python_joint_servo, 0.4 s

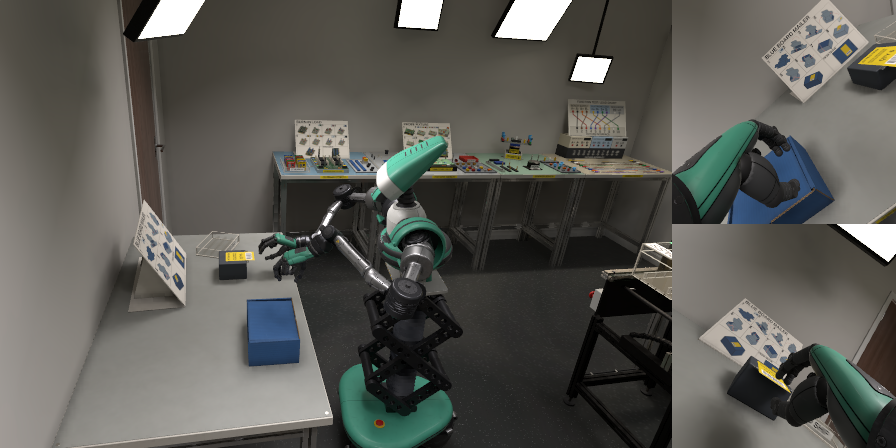R joints 79 57 -101 119 148 61 -70, 586 -133 932, 78 10 -61, 61 8 79, 26, tips 15 26 124, 24 67 126, 6 67 125, -10 40 66, -21 39 59. L joints 75 72 -57 133 51 -77 59, 491 214 1022, 20 0 -98, -98 0 -20, 42, tips 15 -18 124, 24 -75 125, 6 -75 125, -10 -40 66, -22 -39 60. Torso joints 229. Base. Camera 516 1642 1845, -11 -91 -40, -99 9 7
right.servo_j([1.384, 0.989, -1.764, 2.070, 2.576, 1.056, -1.218])
right.gripper.move(0.026)
right.move_thumb(0.015, 0.026, 0.124)
right.move_index(0.024, 0.067, 0.126)
right.move_middle(0.006, 0.067, 0.125)
right.move_ring(-0.010, 0.040, 0.066)
right.move_little(-0.021, 0.039, 0.059)
left.servo_j([1.316, 1.250, -0.992, 2.325, 0.893, -1.351, 1.037])
left.gripper.move(0.042)
left.move_thumb(0.015, -0.018, 0.124)
left.move_index(0.024, -0.075, 0.125)
left.move_middle(0.006, -0.075, 0.125)
left.move_ring(-0.010, -0.040, 0.066)
left.move_little(-0.022, -0.039, 0.060)
torso.move(0.229)
base.move(0.000, 0.000, 0.000)

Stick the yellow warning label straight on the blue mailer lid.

right.servo_j([1.402, 0.930, -1.749, 1.974, 2.603, 1.013, -1.211])
right.gripper.move(0.022)
right.move_thumb(0.015, 0.028, 0.124)
right.move_index(0.024, 0.065, 0.126)
right.move_middle(0.006, 0.065, 0.125)
right.move_ring(-0.010, 0.040, 0.067)
right.move_little(-0.021, 0.039, 0.060)
left.move_thumb(0.015, -0.019, 0.124)
left.move_ring(-0.010, -0.040, 0.067)
left.move_little(-0.021, -0.039, 0.059)
